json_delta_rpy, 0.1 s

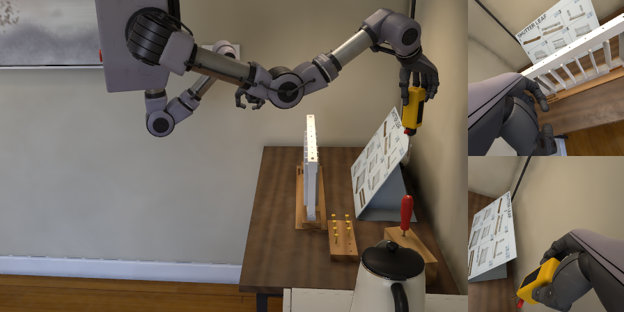R 721 -198 447, 0 0 -100, 85 53 0, 35, tips 16 22 124, 23 72 125, 5 73 126, -13 73 121, -32 67 109. L 370 286 306, -12 5 -99, -99 0 12, 9, tips 15 -29 108, 22 -63 109, 5 -43 74, -11 -40 66, -27 -37 60. Base. Camera -1 -1469 853, 16 91 -37, 98 -19 -3

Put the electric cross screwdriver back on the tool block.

{"right": {"grip": 0.21}}
